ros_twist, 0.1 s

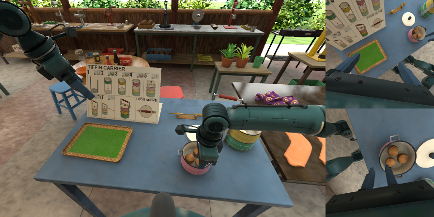R 372 -132 933, 0 0 -100, 100 -10 -1, 29. L 501 255 1152, 23 -31 -92, -77 -64 1, 109. Base. Head 0 40. Camera 114 0 1389, 77 0 -64, 0 -100 0

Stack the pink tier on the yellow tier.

right_twist: {linear: {x: -0.001, y: 0.002, z: -0.100}, angular: {x: 0.00, y: 0.00, z: 0.00}}
right_gripper: {position: 0.029}
left_twist: {linear: {x: 0.000, y: 0.000, z: 0.000}, angular: {x: 0.00, y: 0.00, z: 0.00}}
left_gripper: {position: 0.109}
cmd_vel: {linear: {x: 0.000, y: 0.000}, angular: {z: 0.00}}
head: {pan: 0.00, tilt: 0.00}
